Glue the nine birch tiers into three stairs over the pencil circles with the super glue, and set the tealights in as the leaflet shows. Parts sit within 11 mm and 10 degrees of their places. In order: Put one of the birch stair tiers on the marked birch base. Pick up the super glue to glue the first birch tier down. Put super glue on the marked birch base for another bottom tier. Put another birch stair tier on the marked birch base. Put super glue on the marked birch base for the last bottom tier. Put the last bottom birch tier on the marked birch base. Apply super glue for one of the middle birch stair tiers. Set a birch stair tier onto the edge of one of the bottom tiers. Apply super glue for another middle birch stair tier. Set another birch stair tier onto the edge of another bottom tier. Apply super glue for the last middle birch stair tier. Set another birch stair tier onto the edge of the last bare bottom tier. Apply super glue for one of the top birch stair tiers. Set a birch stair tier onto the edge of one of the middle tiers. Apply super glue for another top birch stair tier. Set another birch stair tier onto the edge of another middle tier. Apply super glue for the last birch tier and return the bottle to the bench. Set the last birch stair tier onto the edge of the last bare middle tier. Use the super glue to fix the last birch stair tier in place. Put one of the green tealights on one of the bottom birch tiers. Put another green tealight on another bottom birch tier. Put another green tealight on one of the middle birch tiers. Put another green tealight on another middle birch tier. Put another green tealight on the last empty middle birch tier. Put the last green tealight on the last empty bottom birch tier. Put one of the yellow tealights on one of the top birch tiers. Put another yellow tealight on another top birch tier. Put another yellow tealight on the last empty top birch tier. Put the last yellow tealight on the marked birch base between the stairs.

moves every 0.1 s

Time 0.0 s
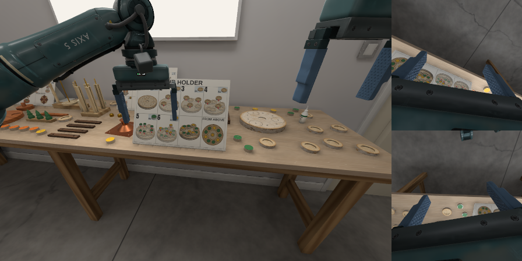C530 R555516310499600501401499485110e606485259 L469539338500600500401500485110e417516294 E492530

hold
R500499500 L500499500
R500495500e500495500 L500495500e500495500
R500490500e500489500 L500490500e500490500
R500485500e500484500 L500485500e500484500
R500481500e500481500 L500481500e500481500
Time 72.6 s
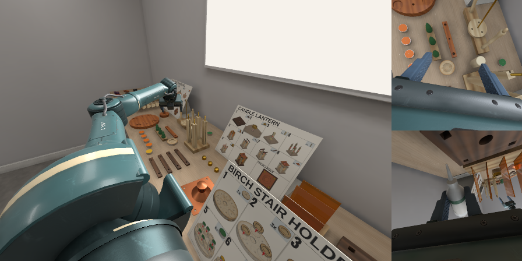C530 R633607286473551581405500468029e606577179 L461582451491578562599502513092e437541348 E557530

L487550513503496498500
L496556505
L501560500500500499500
L502560499
L502558499
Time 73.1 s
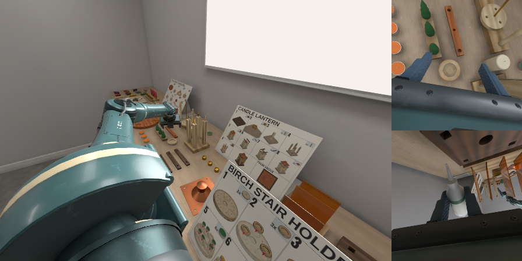C530 R633607286473551581405500468029e606577179 L459611453491577564599500515092e442542350 E557530

L501553499
L500540499
L500525499
L500511499
hold
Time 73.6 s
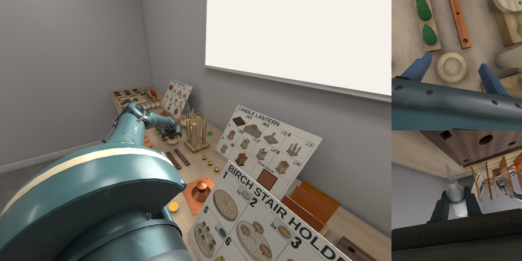C530 R633607286473551581405500468029e606577179 L459626453491577564599500514092e451548353 E557530

hold
hold
hold
L498510499
L496519497e503513500
L496522497
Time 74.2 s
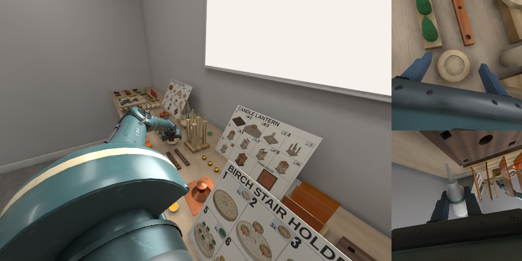C530 R633607286473551581405500468029e605577179 L458631452491577564599500514092e452550353 E557530

L497518499
L500510500
hold
hold
L500500500500499500463
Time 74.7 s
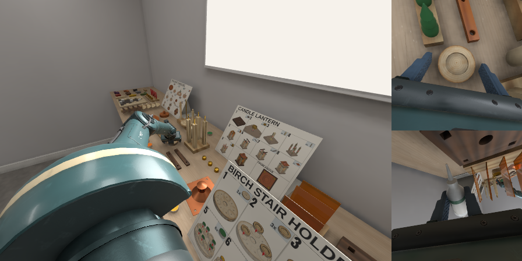C530 R633607286473551581405500468029e606577180 L457635452491577564599500514091e454554354 E557530

hold
L500500500500500500500
hold
hold
hold
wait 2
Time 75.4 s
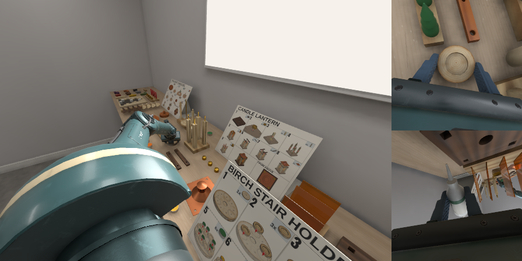C530 R633607286473551581405500468029e605577179 L457635452491577564599500515069e454554353 E557530

L500486499
L500470499
L498457497
L496453494
L487458488
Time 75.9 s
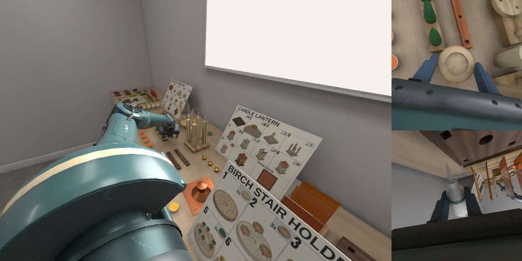C530 R633607286473551581405500468029e605577180 L457619451490577564599500515069e443545351 E557530

L477466481
L467479474
L462489470
L461494469e460503467
L461495470e464504466
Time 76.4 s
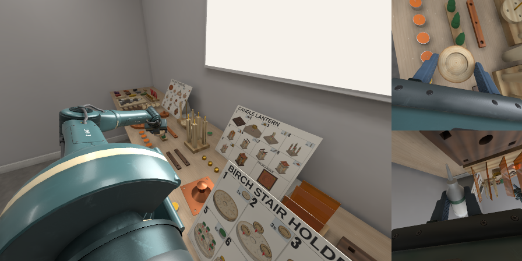C530 R633607286473551581405500468029e606577179 L442609439490576564599500515069e420544336 E557530

L463495471e469503466
L465495473
L474497479
L484499487
L493499494
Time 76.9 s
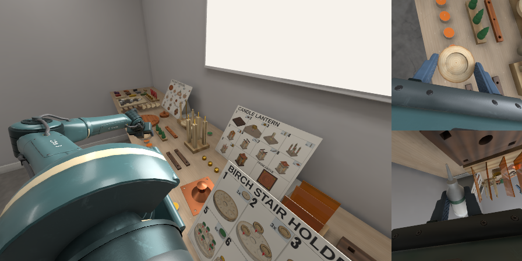C530 R633607286473551581405500468029e606577180 L425606425491577564599500515069e408544321 E557530

hold
hold
hold
B500499500
B500497500
B499495500
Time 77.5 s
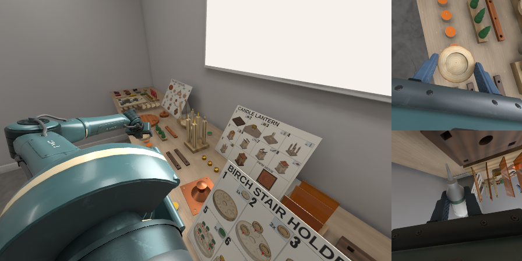C530 R633607286473551581405500468029e605577180 L425606424491577563599500515069e408544321 E557530

B499493500
B499490500
B499487500
B498485500
B497483500
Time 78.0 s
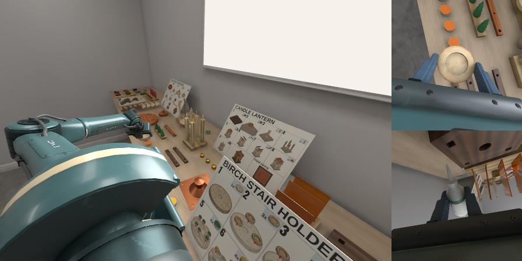C530 R633607286473551581405500468029e605577180 L425606424490577564599500515069e408544322 E557530

B497480500
B497478500
B497476500
B497474500
B497471500
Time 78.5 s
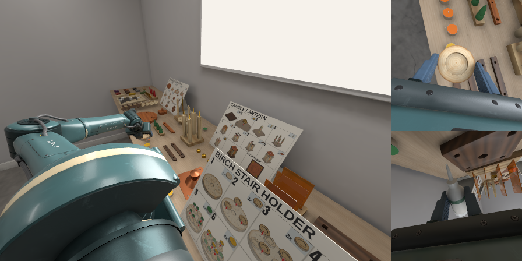C530 R633607286473551581405500468029e605577181 L425606424491577564599500515069e407544322 E557530

B496470500
B496468500
B496467500
B495465501
B495463501
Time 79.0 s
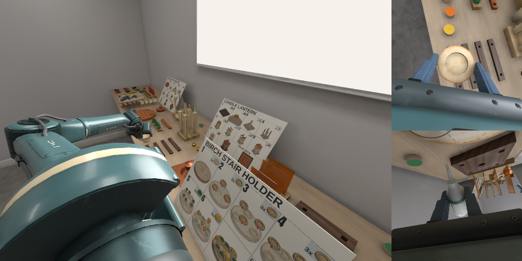C530 R633607286473551581405500468029e605577181 L425606424490577564599500515069e407544323 E557530

B495462500
B495461500
B495461500
B495460500
B495459500
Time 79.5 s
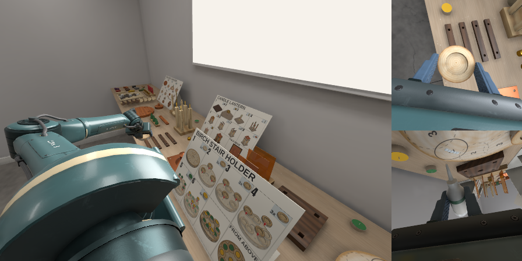C530 R633607286473551581405500468029e605577181 L425606424491577564599500515069e407544323 E557530

B495458500
B495458500
B494458500
B494459501
B495459501
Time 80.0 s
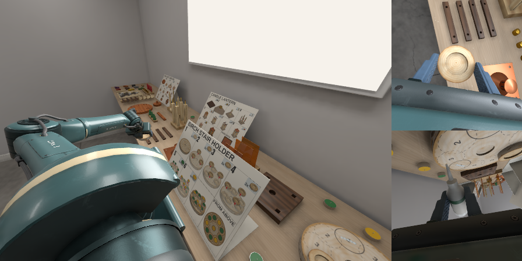C530 R633607286473551581405500468029e605577181 L425606424490577564599500515069e407544323 E557530

B495459500
B495459500
B495460500
B495462500
B495462500
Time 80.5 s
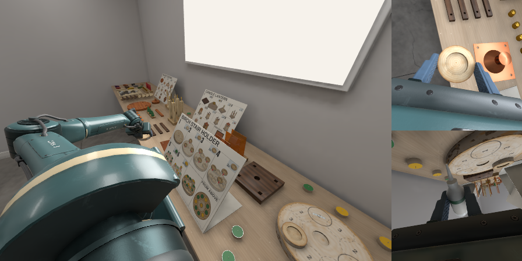C530 R633607286473551581405500468029e605577181 L425606424490577564599500515069e407544323 E557530

B495463500
B495465500
B496466500
B496468500
B496469500
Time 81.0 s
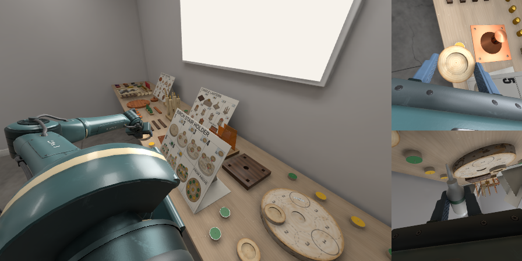C530 R633607286473551581405500468029e605577181 L425606424490577564599500515069e407544322 E557530

B496471500
B497473500
B497476500
B497478500
B497480501
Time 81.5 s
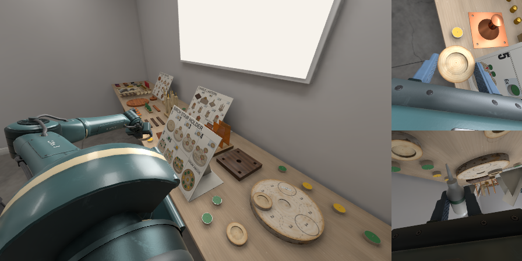C530 R633607286473551581405500468029e605577180 L425606424490577564599500515069e408544321 E557530

B498482501
B498485500
B498487500
B499489500
B499492500
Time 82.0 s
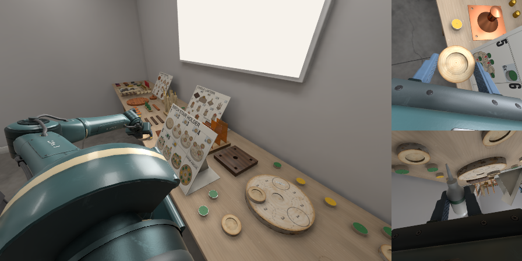C530 R633607286473551581405500468029e605577180 L425606424491577564599500515069e408544321 E557530

B499495500
hold
hold
hold
hold
hold
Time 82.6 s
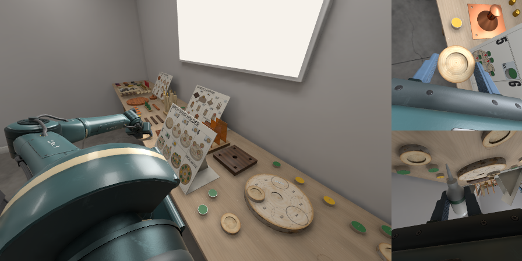C530 R633607286473551581405500468029e605577179 L425606424490577564599500515069e408544321 E557530

E497501
E480505
E450513
E415523
E386531
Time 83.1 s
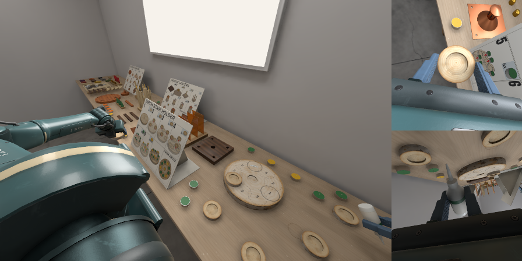C533 R617606315456551573414500448029e614576204 L384605403477577560593500536069e390543299 E545533

E373535
E376533
E398527
E432518
hold
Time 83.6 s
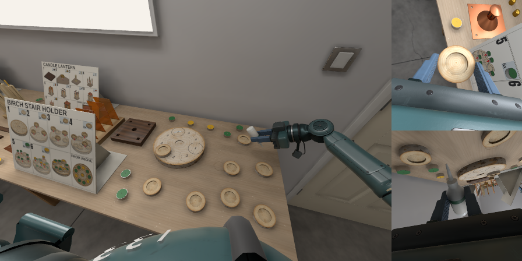C542 R555603365424551539454500411029e610573269 L310602318449577539560500580069e370540232 E513542

hold
hold
hold
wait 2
L511489505506501500500
L524477512512502499500
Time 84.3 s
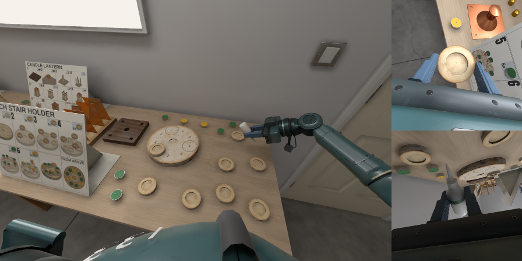C542 R551603366423551537457500410029e609572272 L309601313448576540558497581069e371540227 E512542

L534466517516504499500
L538462520516505499500
L540462522515506498500e506508484
L541463524513507498500e504510491
L541464525511508499500e502506496
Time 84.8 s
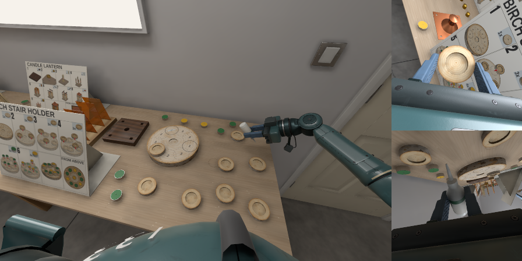C542 R551603366423551537457500410029e609572272 L328582324454563563565475572069e374543218 E512542

L541465526508509500500
L541466528506510500500
L541468529503511501500
L540470530501512502500
L540471531499512502500
